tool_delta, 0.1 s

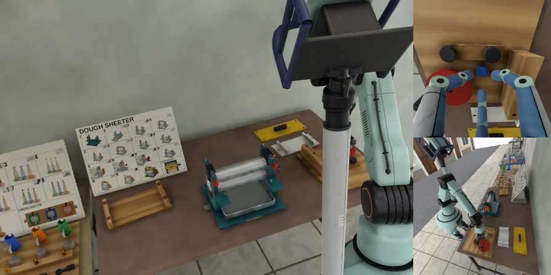R 460 910 1122, 0 100 0, -98 0 19, 39, tips 0 -28 147, 24 14 146, -24 14 147. Base. Camera 978, -5 57 82, 100 10 0

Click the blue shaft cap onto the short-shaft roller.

R502498527500500502499t500500500i500500500m500499500
